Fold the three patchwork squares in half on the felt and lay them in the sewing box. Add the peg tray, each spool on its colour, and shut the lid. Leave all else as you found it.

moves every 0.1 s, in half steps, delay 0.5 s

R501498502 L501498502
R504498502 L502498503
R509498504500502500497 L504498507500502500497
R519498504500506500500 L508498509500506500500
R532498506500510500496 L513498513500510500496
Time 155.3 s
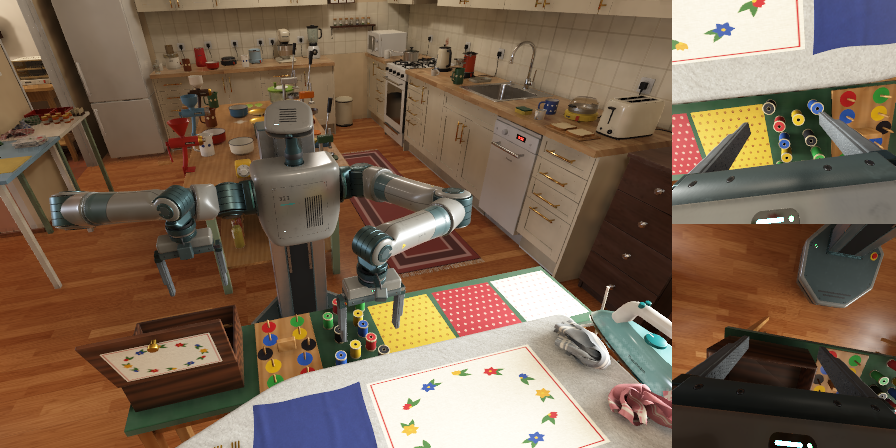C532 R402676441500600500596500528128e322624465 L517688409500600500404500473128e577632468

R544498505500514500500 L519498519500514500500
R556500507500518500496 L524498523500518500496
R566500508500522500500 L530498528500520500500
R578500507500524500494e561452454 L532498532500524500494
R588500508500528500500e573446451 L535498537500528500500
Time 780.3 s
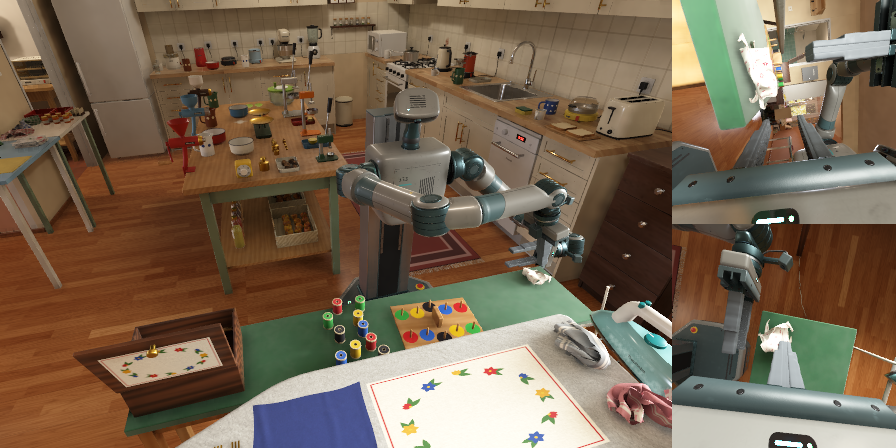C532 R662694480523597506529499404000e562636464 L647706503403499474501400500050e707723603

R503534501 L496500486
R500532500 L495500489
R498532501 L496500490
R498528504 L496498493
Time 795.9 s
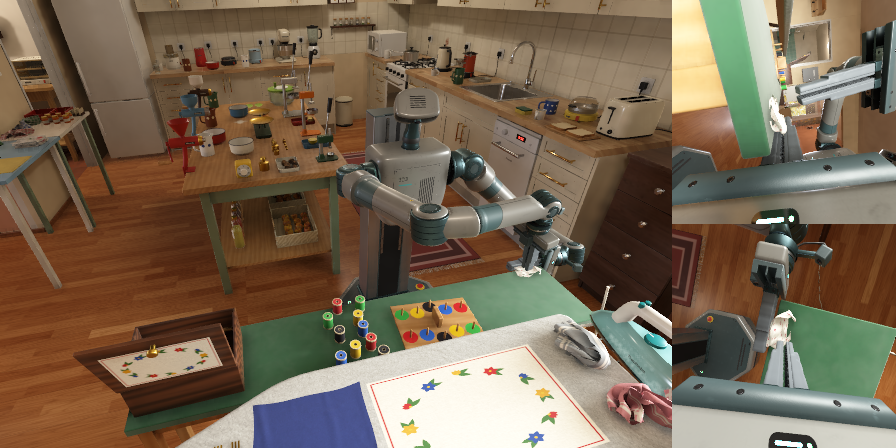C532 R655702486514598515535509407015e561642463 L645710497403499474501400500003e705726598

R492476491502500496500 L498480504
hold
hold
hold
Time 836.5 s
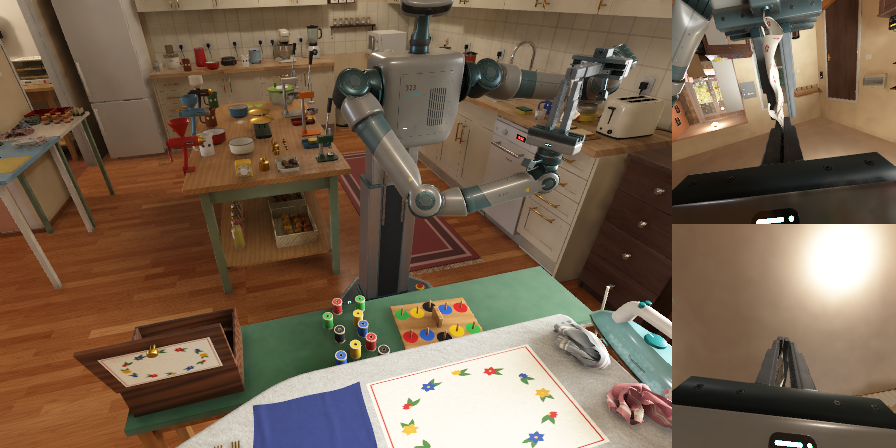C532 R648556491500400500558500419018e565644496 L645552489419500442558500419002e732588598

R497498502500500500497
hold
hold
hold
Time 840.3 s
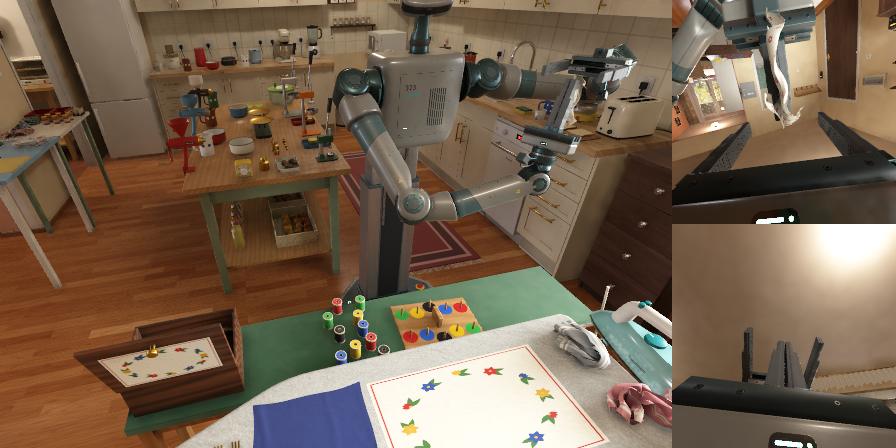C532 R649555492519403514558500419002e553642486 L645552490419500442558500419124e732588598

R505498508473500539500e435414432 L497506502
R504498507473502539500e438406435 L497506502
R503500508473500536500e443398439 L495508503
R503500505473500536500 L495510503
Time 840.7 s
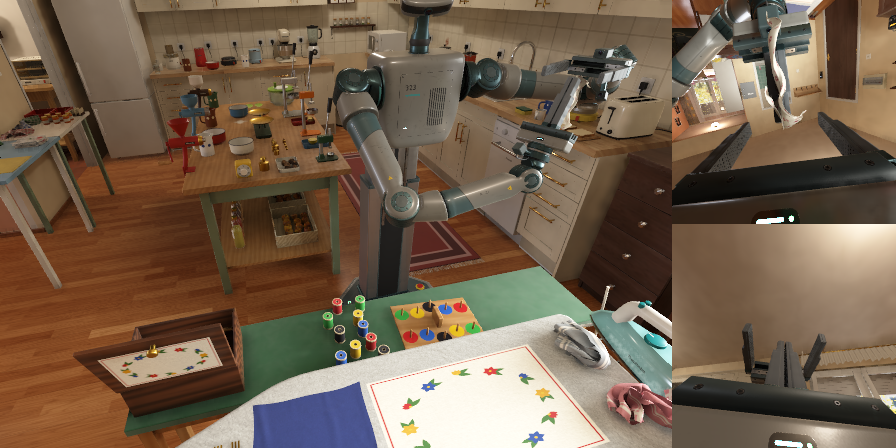C532 R651555493537411527558500419002e542635475 L645553489419500442558500419124e732588599

R503500505473500536500 L497514502
R503500505474500538500 L498518504
R502500506474500538500 L498522504
R500500504473502536500 L498524504
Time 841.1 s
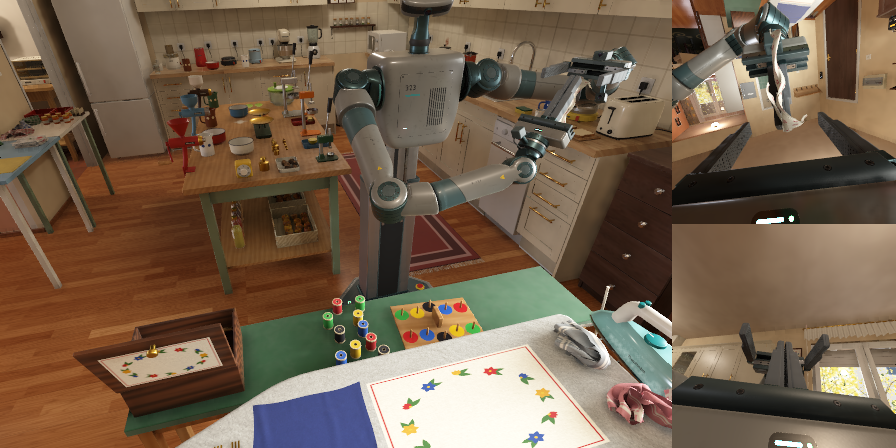C532 R652555494555426540558500419002e532622464 L645554489419500442558500419124e732589599

R499500506475502535500 L498526504
R500500504475500532500 L497530502
R499500503479500530500 L497532502
R499500503481500526500 L497532502
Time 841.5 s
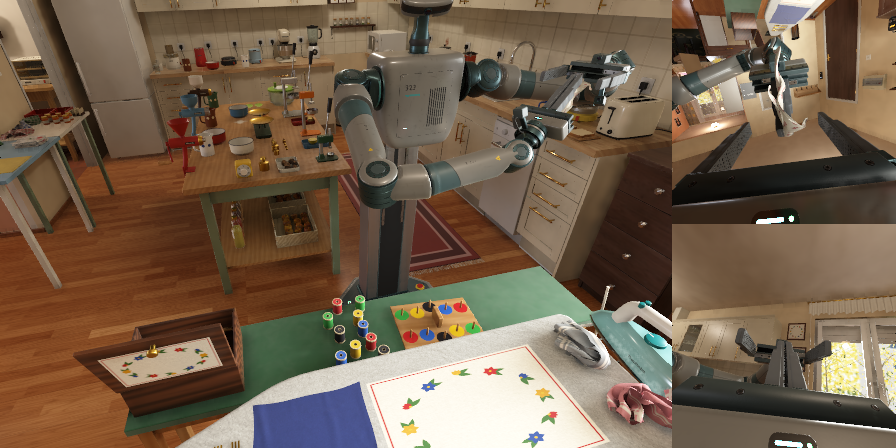C532 R653555495568445549559500419002e523604455 L645556489419500442558500419124e732590600

R497502502483500522500e488386503 L496530505
R497500502486500519500 L492530505
R497500502487500517500 L485532507
R497498502491502515500 L480534510
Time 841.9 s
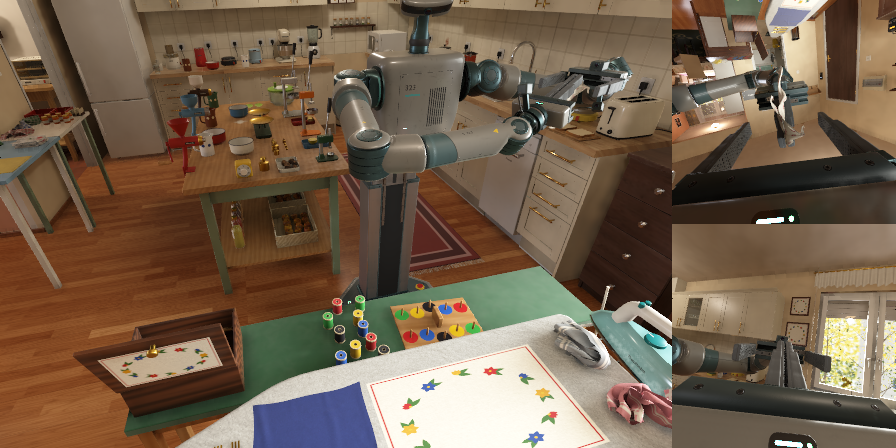C532 R654556496577467555558500419002e517582450 L645561489419500442558500419124e731593601

R496500500491502513500 L473536513
R497500502490500511500 L467536516
R497500502492500510500 L465534515
R497500502494500509500 L465532515
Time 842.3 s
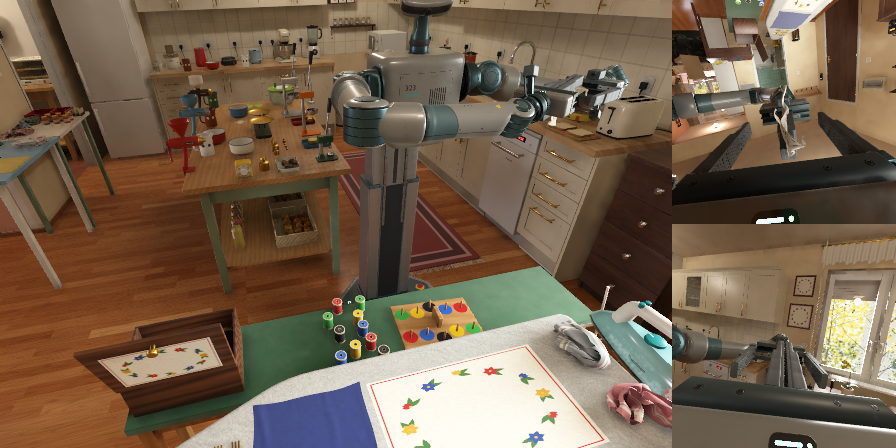C532 R654556496580483558558499419002e515564450 L645566489419499442558500419124e730596602

R497500502495500508500 L471528514
R497498502496500505500 L474520512
L482514509
hold
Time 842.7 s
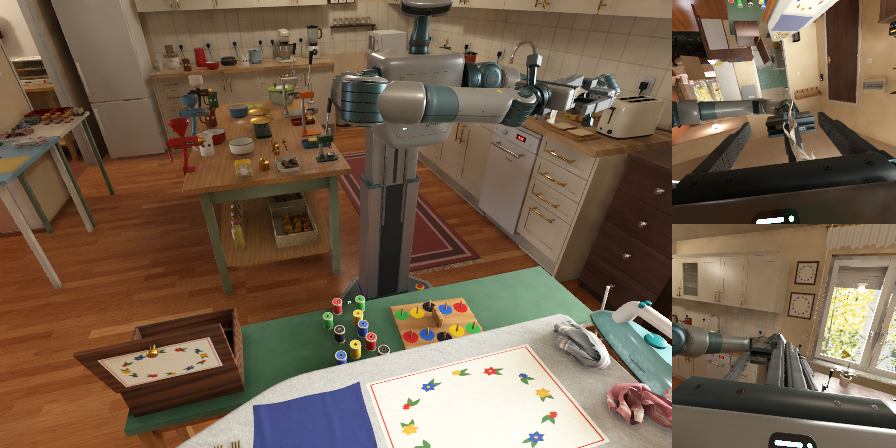C532 R654557496581493558558500418002e514554452 L641572491419499442558500419124e730599604

hold
hold
hold
hold
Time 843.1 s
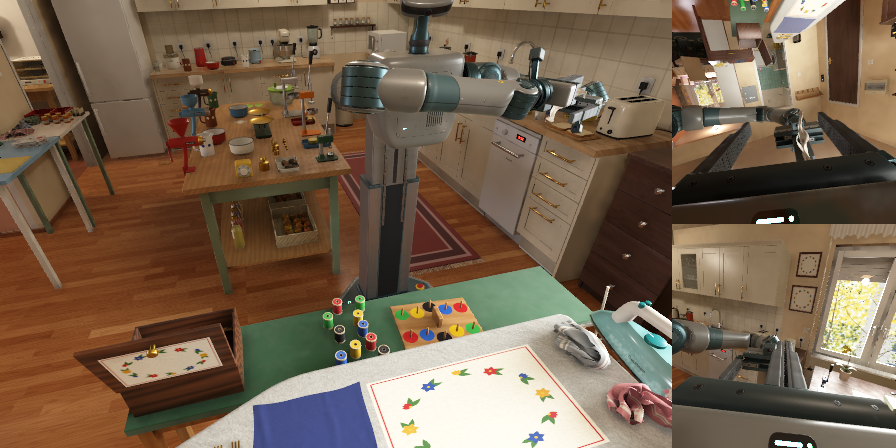C532 R654557496581498558558500419002e514548453 L637577493419499441559500419124e729600605

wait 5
L501498497
L505500492
L510500482
L516502476
L520502471
L521502470
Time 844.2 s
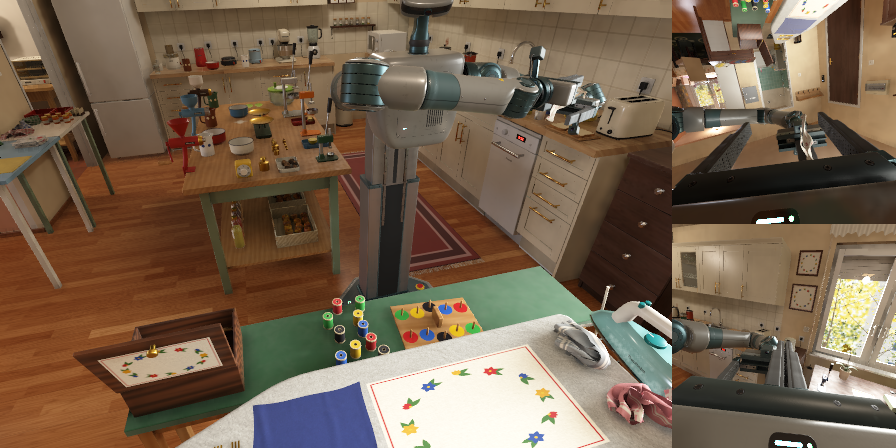C532 R654557496581499558558500419002e514547453 L636578493419500442558500419124e729600605

L516502473
L512502481
L505500490
hold
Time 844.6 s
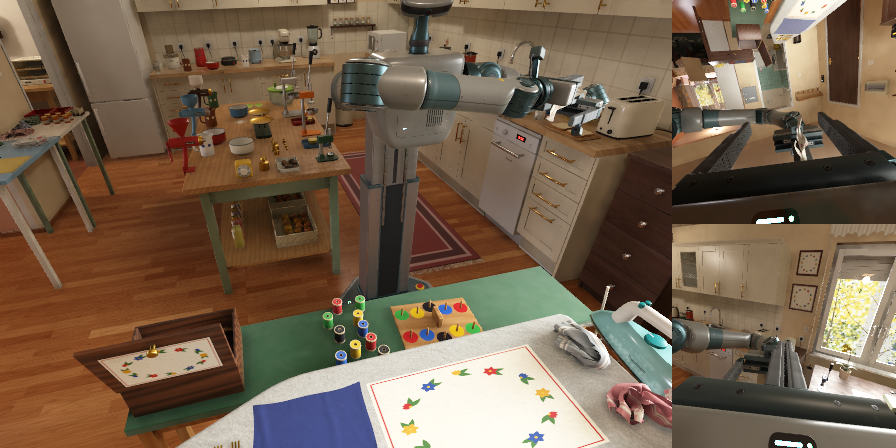C532 R654557496581499558558500419002e514547453 L637578490419500442558500419124e729602603

hold
L498498501
hold
hold
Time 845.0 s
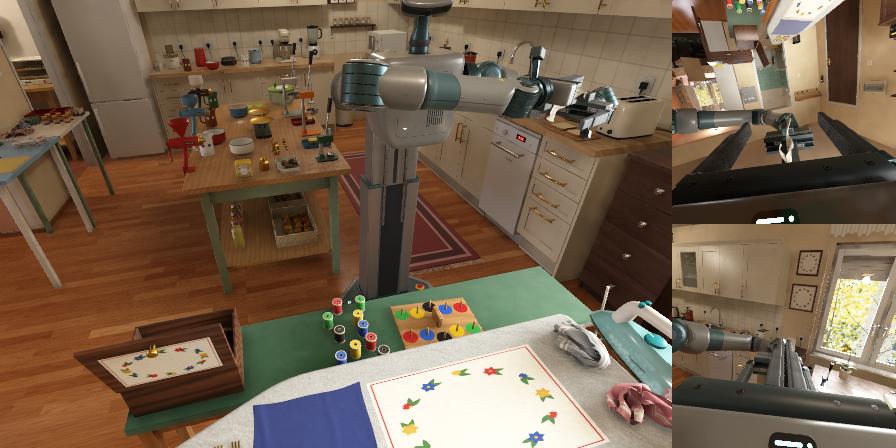C532 R655557496581499558558500419002e514547453 L641579486419500442558500419124e729605599

L493492500
L486484497500500500486
L480472494
L473462491500500500477
L469456489
L468456487500500500485
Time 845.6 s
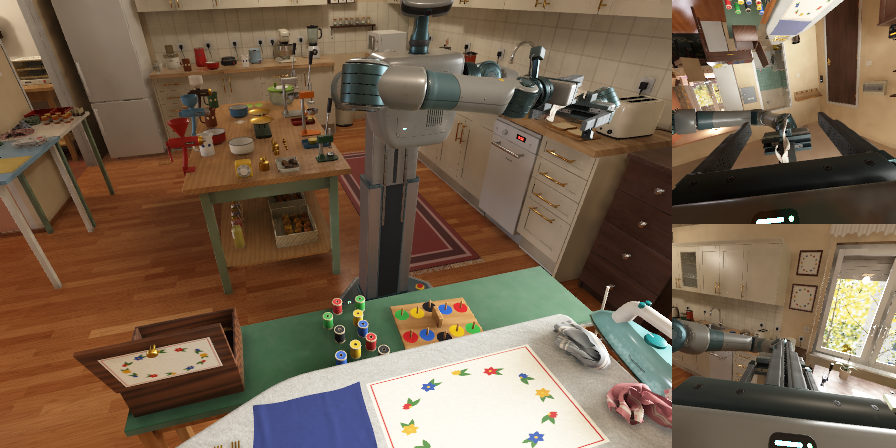C532 R654557496581499558558500419002e514547453 L641579485419500442558500419124e729605599

L469460489
L475466490500500500485
L480474494
L486484497
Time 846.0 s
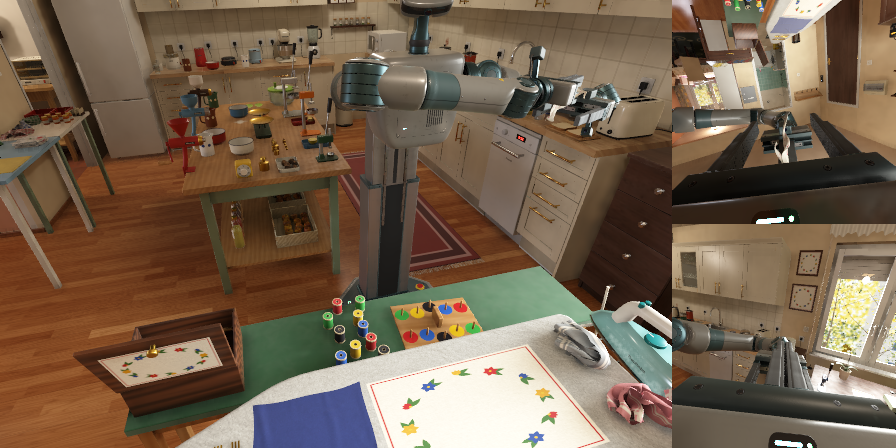C532 R654557496581499558558500419002e514547453 L639576484419500442558500419090e729603595

hold
L496494500
hold
L497496502499500498485
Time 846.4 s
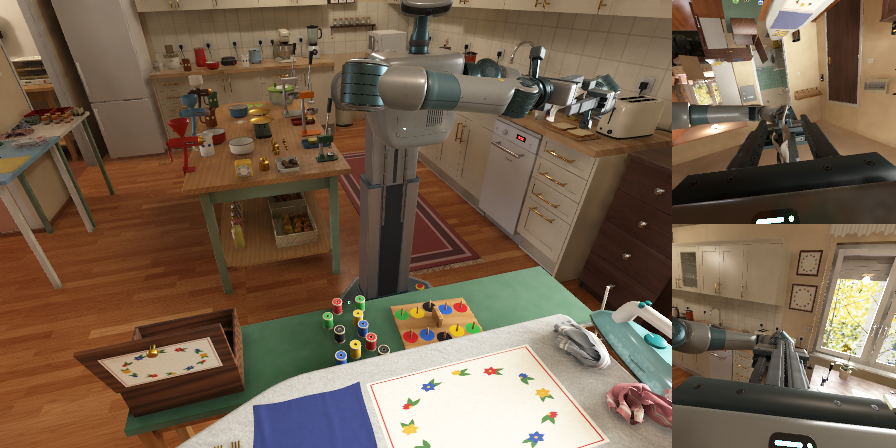C532 R654557496581499558558500419002e514547453 L635570481419500442558500419060e731599589

L497498502
hold
hold
L497498502500500500485
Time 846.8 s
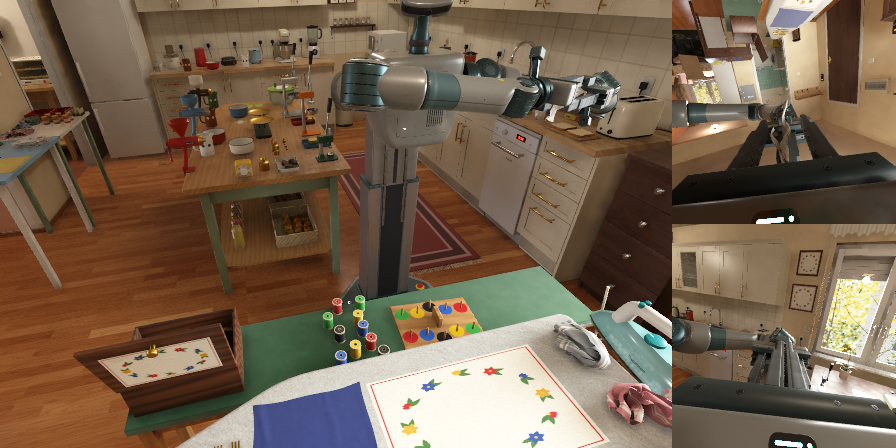C532 R654557496581499558558500419002e514547453 L633568481419500442558501419060e731598587

hold
hold
hold
L497498502500500500493
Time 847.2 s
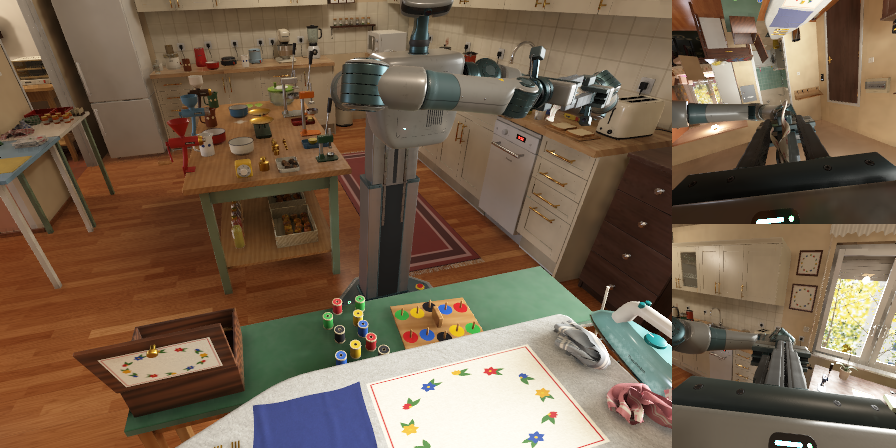C532 R654557496581499558558500419002e514547453 L633568481419500442558500419045e731598587

hold
L497498502500500500495
hold
L497498502500500500493
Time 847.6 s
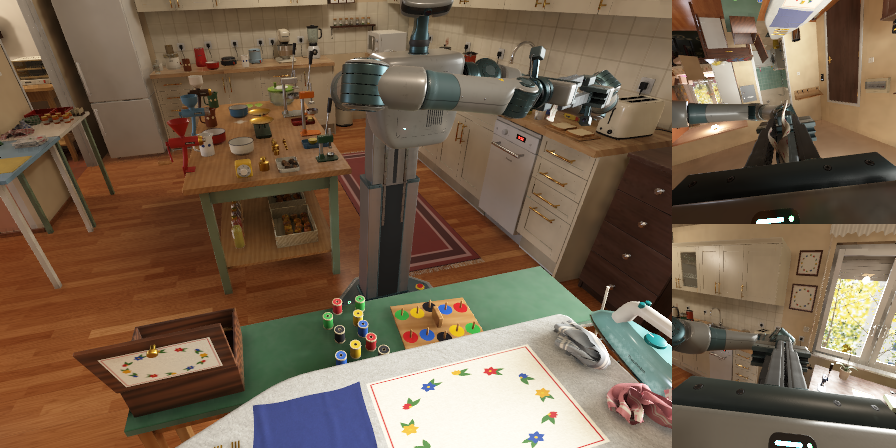C532 R654557496581499558558500419002e514547453 L634568481419500442558500419030e731598587

hold
L497498502500500500497
hold
L497498502500500500504
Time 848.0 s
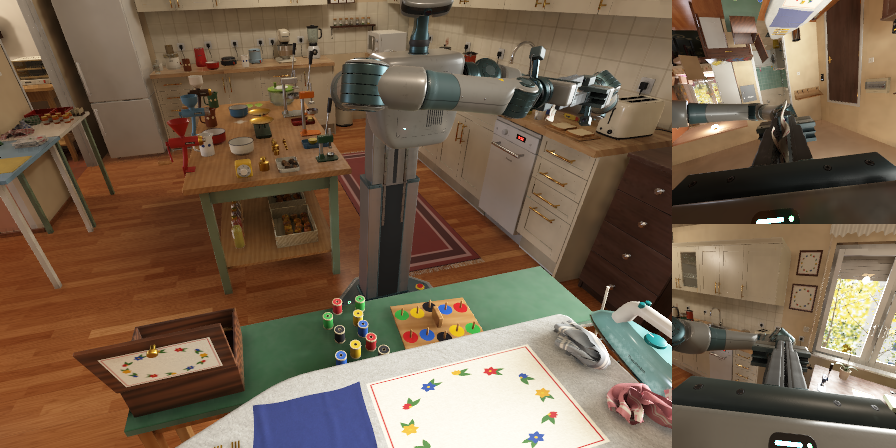C532 R654557496581499558558500419002e514547453 L634568481419500442558500419018e731598587

hold
hold
hold
L497498502499500498497
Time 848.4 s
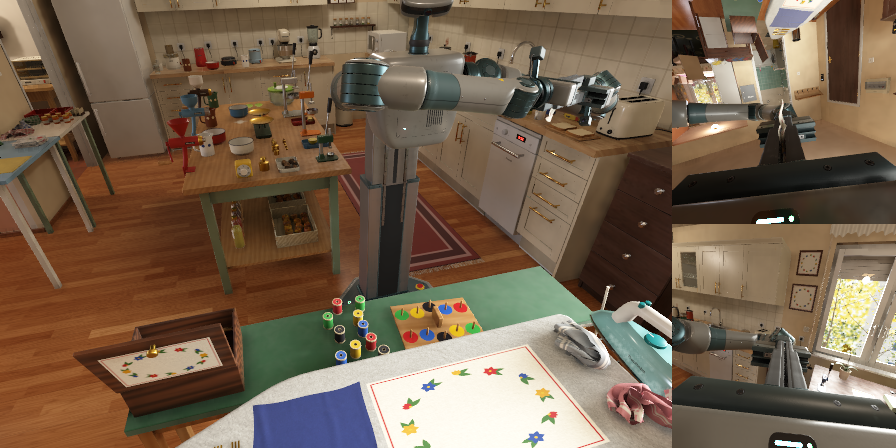C532 R654557496581499558558500419002e514547453 L634568481419500442558500419006e731598587

hold
L497498502500500500504
hold
L497498502500500500497
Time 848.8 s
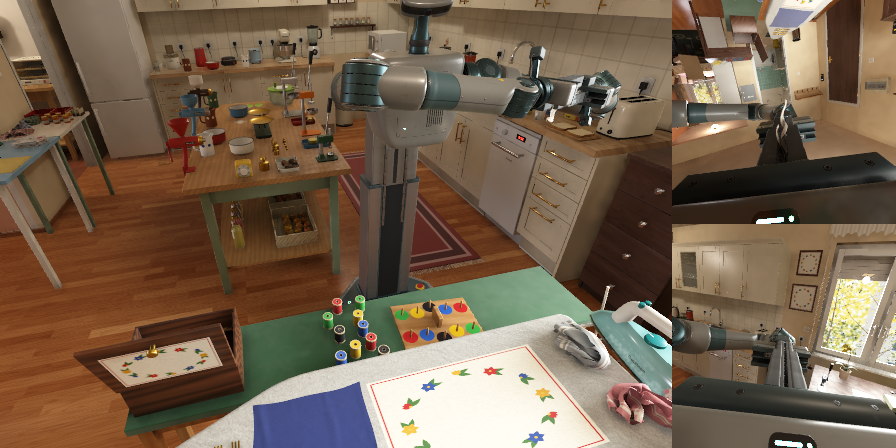C532 R654557496581499558558500419002e514547453 L634568481419500442558500419009e731598587

hold
hold
hold
hold
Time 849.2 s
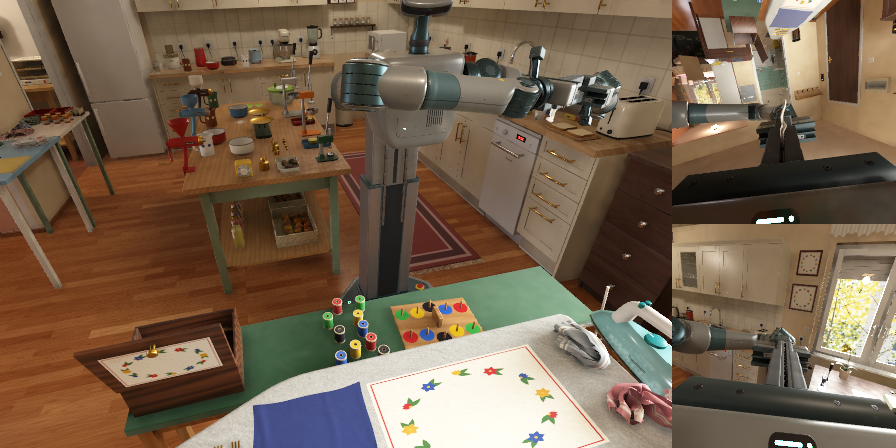C532 R654557496581499558558500419002e514547453 L634568481419500442558500419003e731598587

L495498503500500500504
hold
hold
hold
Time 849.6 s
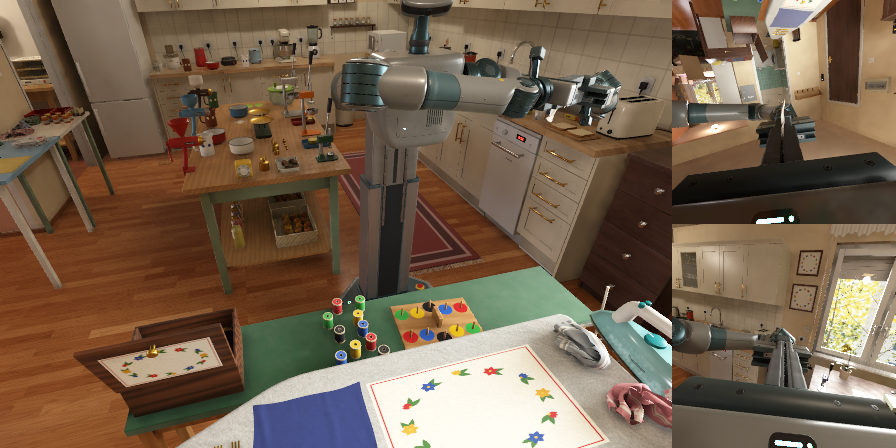C532 R654557496581499558558500419002e514547453 L634568481419500442558500419002e731598587

hold
R497494502
R497490502
R497486502
R497482502
R497482502500500500500
R497480502
R497480502
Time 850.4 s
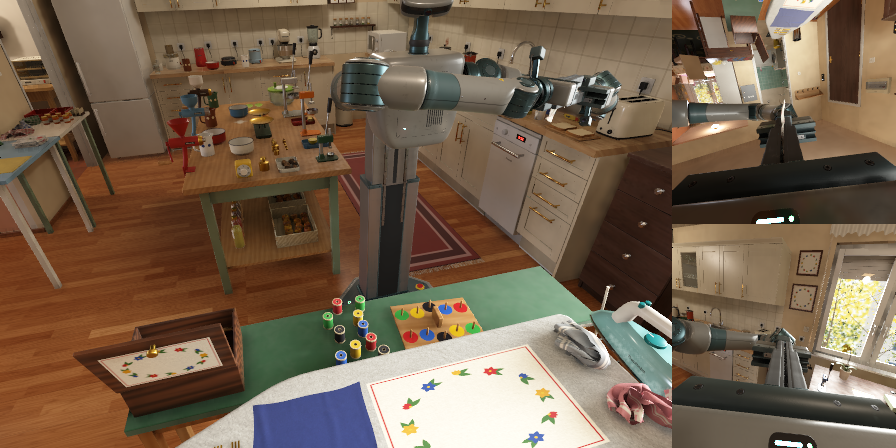C532 R654557496581499558558500419002e514547453 L633568481418500442558500418002e731598587

R497480502 L496502500
R497482502
hold
hold
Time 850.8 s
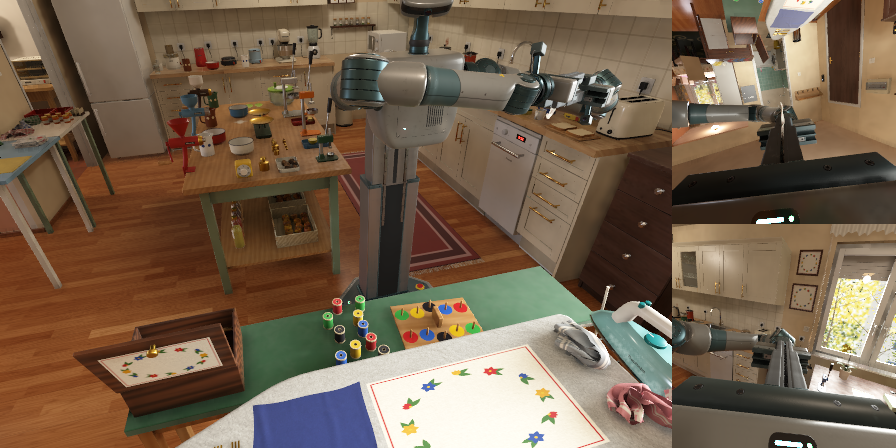C532 R654555496581500558558500419002e514545454 L634567481418501442558500418002e731598586

hold
hold
R497490502
R497486502
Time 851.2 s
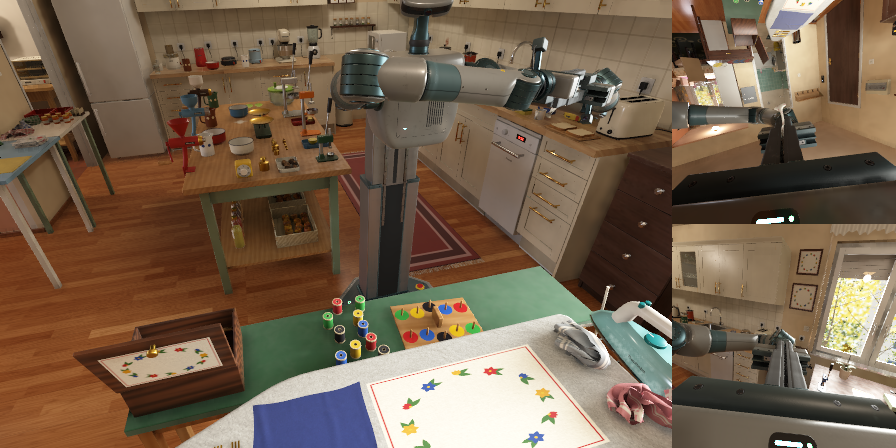C532 R654553496581501558558500419002e514543454 L634567481419501442558500419002e731597586

R497482502
R497480502
R497480502
R496480500
R496480500
R496480500
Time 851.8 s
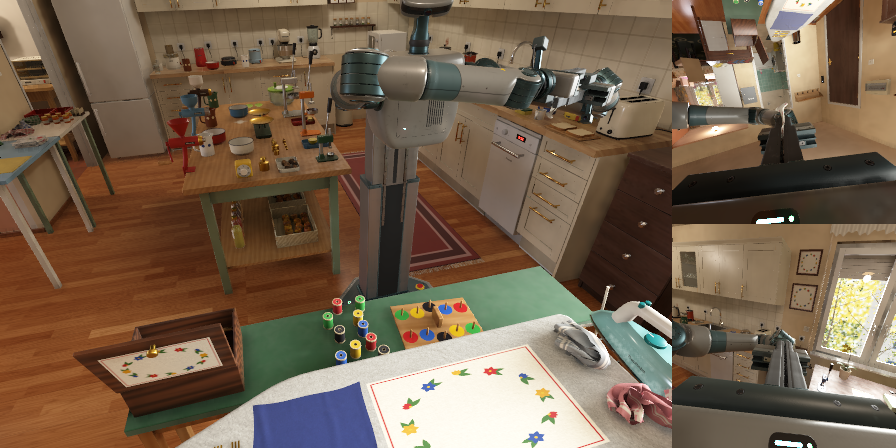C532 R654553496581501558558500419002e514543454 L634567481419502442558500419002e731596586

hold
hold
hold
hold
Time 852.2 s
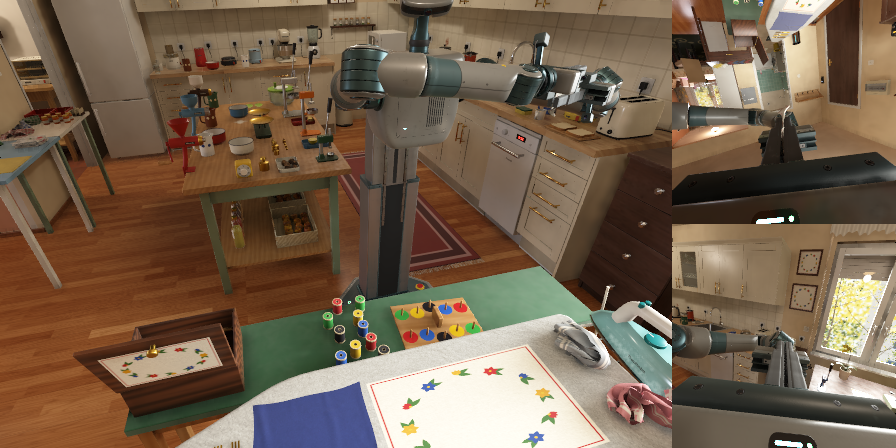C532 R655551496581501558558500419002e514541455 L634567481419502442558500419002e731596586

hold
hold
R495490503
R495488503
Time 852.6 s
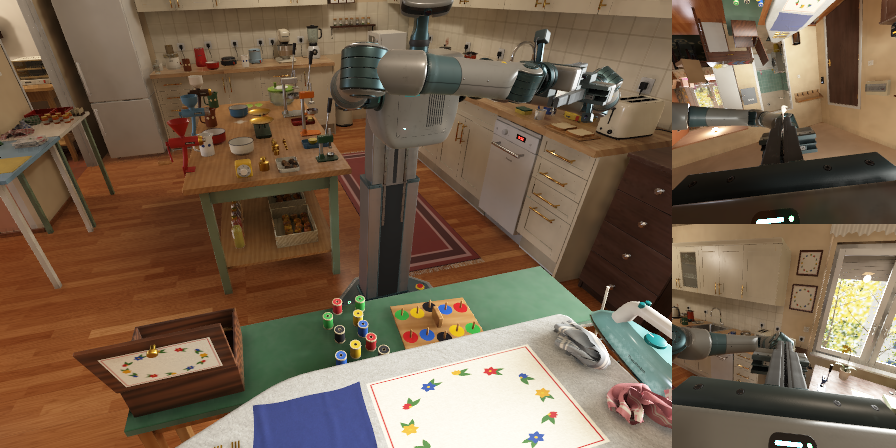C532 R655550496581501558558500419002e514540455 L634567481419503442558500419002e731596586

R495484503
R496482500
R496482500
R496482500
R496482500
R496482500
R494482502
R495484503
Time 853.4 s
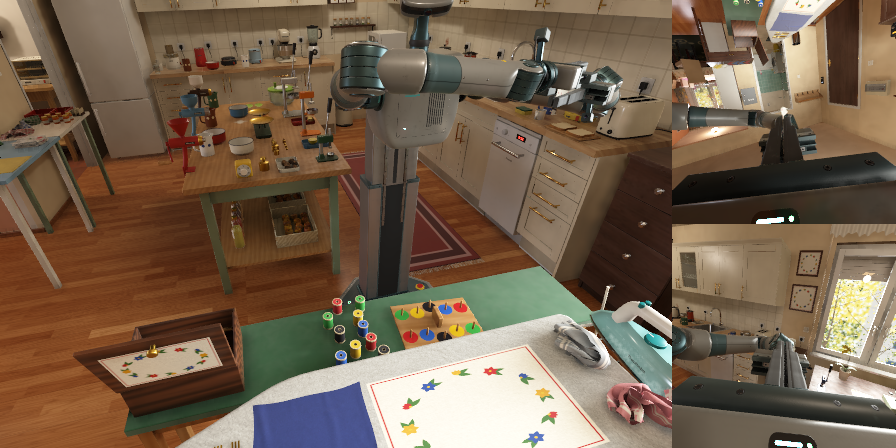C532 R654549496581501558558500419002e514540455 L634567481419503442558500419002e731596586

hold
hold
hold
R496488500
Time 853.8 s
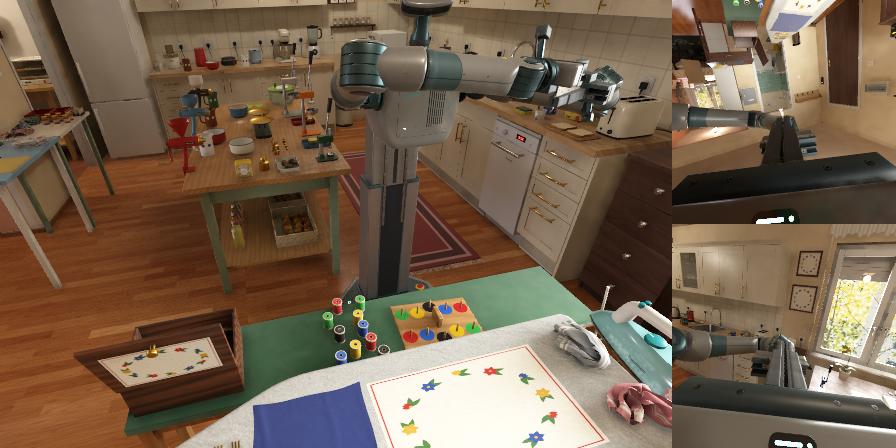C532 R655548496581501558558500419002e514539456 L634567481419503442558500419002e731595586

R496484500
R496482500
R496482500
R494482502
R494482502
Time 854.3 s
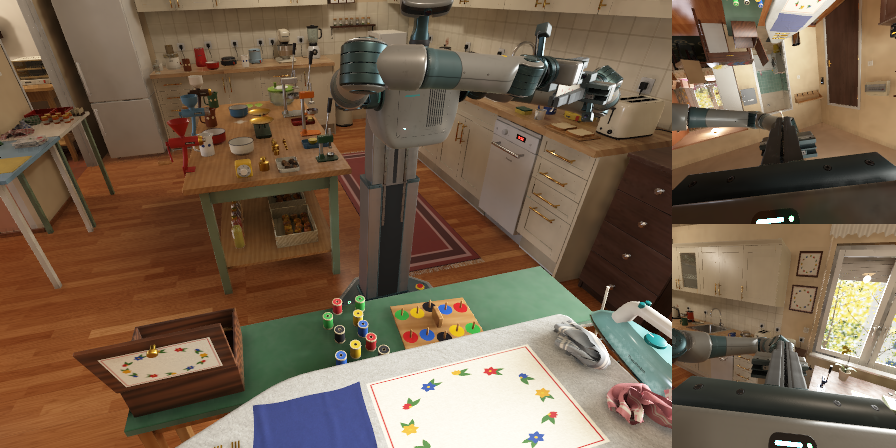C532 R655547496581501558558500419002e514538456 L634567481419503442558500419002e731595586

R496480500
R496482500
R496482500
hold
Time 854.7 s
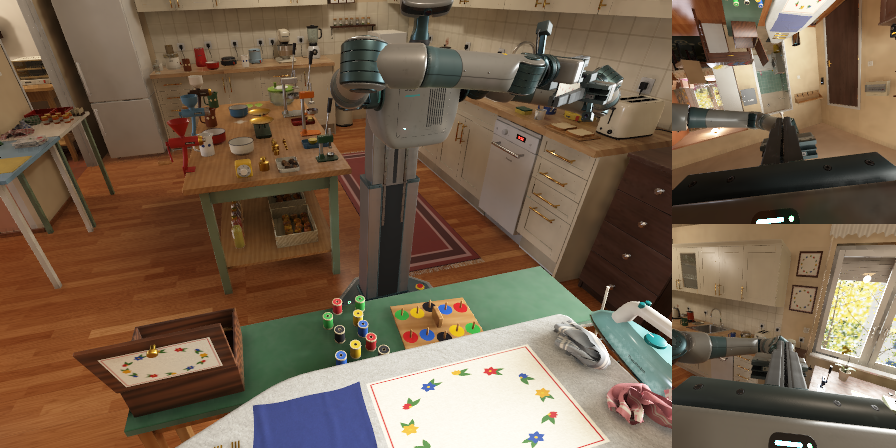C532 R655546496581501558558500419002e514538456 L634567481419503442558500419002e732595586

hold
hold
hold
L491508501495500508505
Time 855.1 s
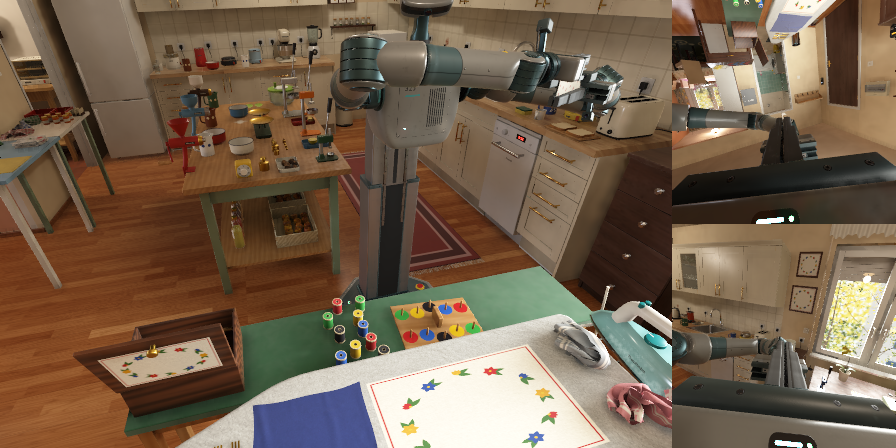C532 R655545496581501558558500419002e514537456 L634566481419503442558500419002e732595586

hold
hold
L494506502
hold
hold
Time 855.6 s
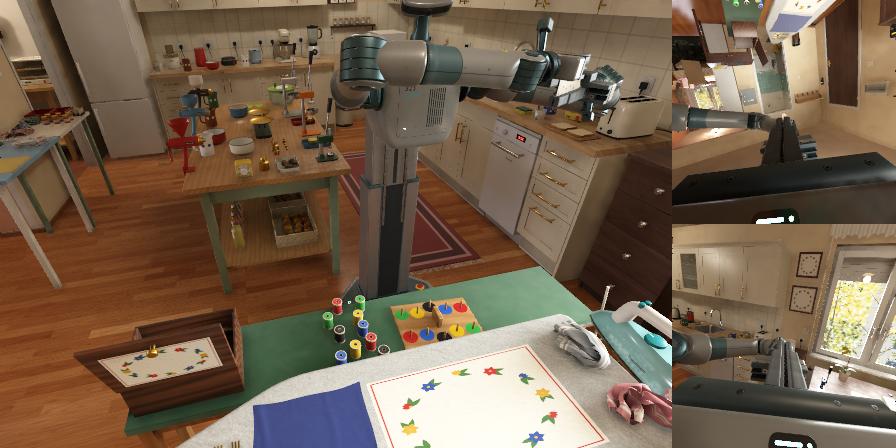C532 R655544496581501558558500419002e514537456 L634566481419503442558500419002e732595586

hold
R497490502
R497488502
R497484502
R495484503
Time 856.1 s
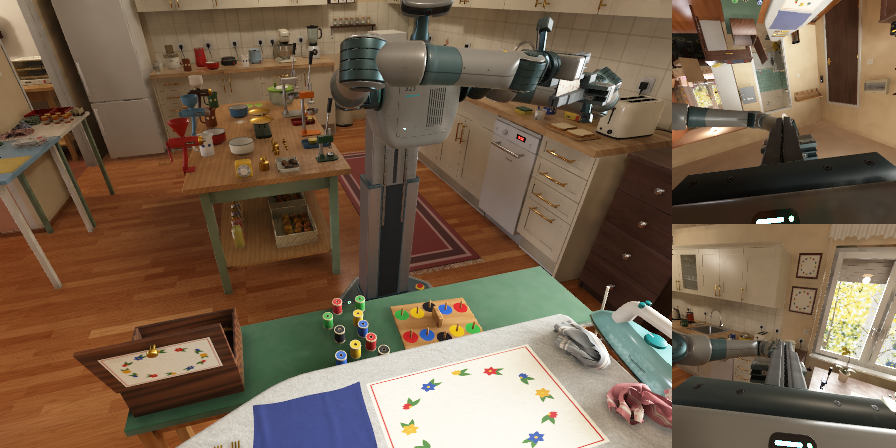C532 R654544496581500558558500419002e514537456 L634567481419501441559500419002e731596587

R495482503
R494482502
R496484500
hold
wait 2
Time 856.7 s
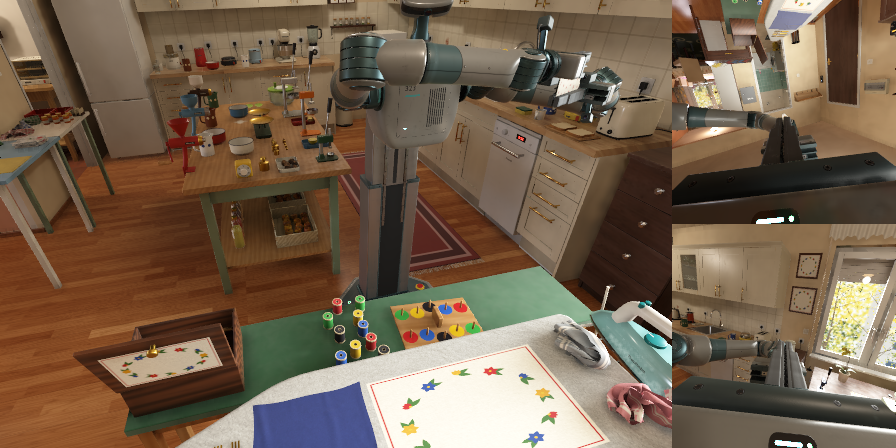C532 R655543496581501558558500419002e514536456 L634566481419502441559500419002e731596587

L493508500498500504506
hold
hold
hold
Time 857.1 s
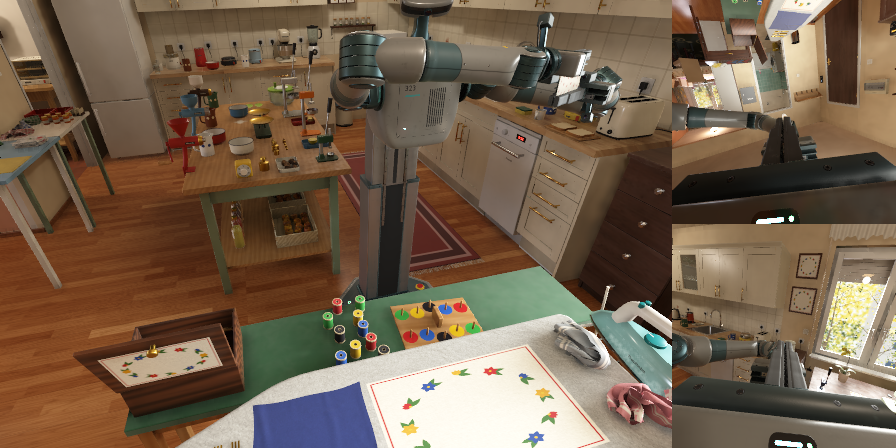C532 R654542496581501558558500419002e514536457 L634566481419502441559500419002e731596587

hold
R497490502
R497488502
R498486504
R498484504 L492508503
R498484504
R497484502
hold
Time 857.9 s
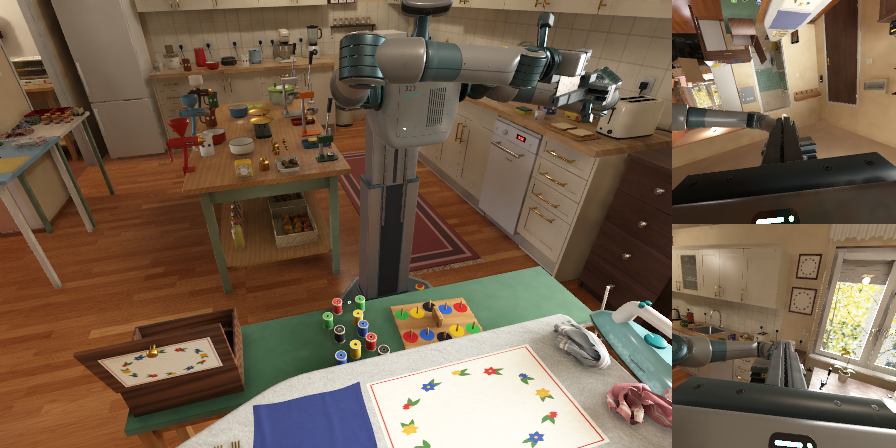C532 R654542496581500558558500419002e514536457 L634566481419501441559499419002e731596587

L493508500499502503500
hold
hold
L494508502
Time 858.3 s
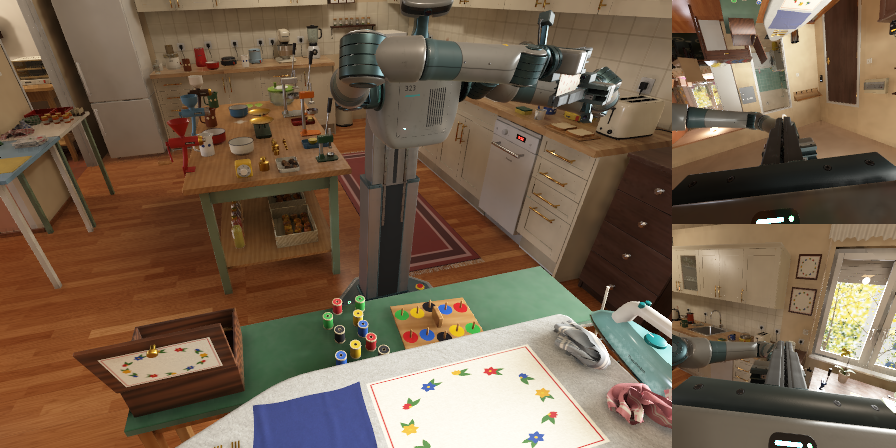C532 R654541496581500558558500419002e514535457 L634566481419501441559499419002e731596587

hold
R496490505
R496488505
R497486502
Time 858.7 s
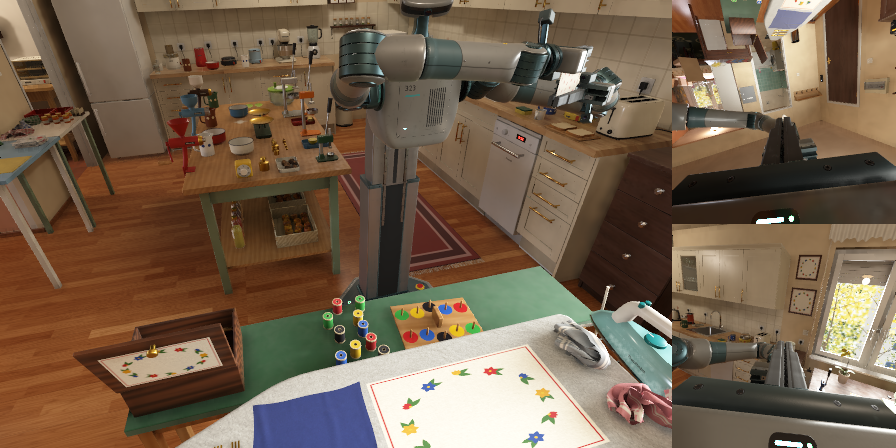C532 R654540496581500558558500419002e514535457 L634566481419501441559499419002e731596587

R497486502
R497484502
R498484504
hold
hold
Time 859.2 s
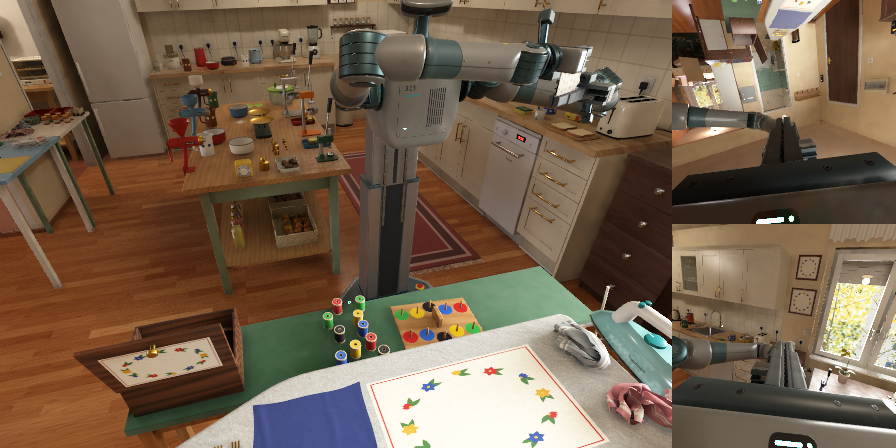C532 R654540496581500558558500419002e514535457 L634566481419501442558499419002e731596587

hold
hold
R497490502
R497488502e504492502
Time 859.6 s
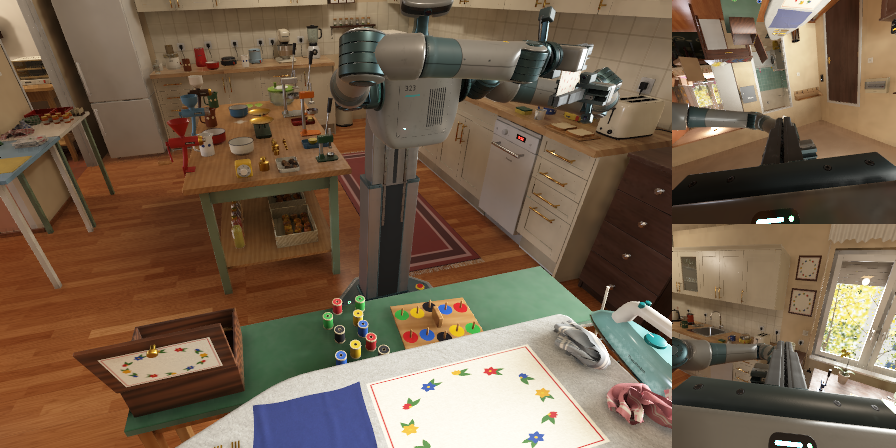C532 R654539496581500558558500419002e514534457 L634566481419501442558499419002e731597587

R497486502
R498486504
R498486504
hold
R497488502
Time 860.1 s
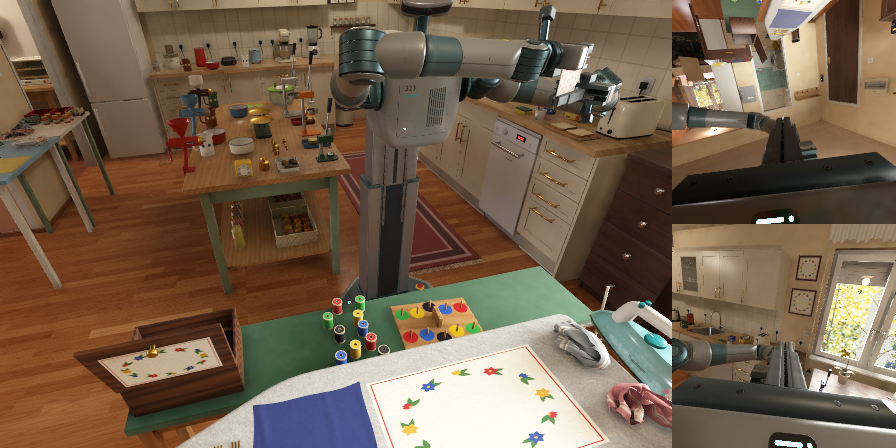C532 R654538496581500558558500419002e514534457 L634566481419501442558499419002e731597587

hold
hold
hold
R498496504
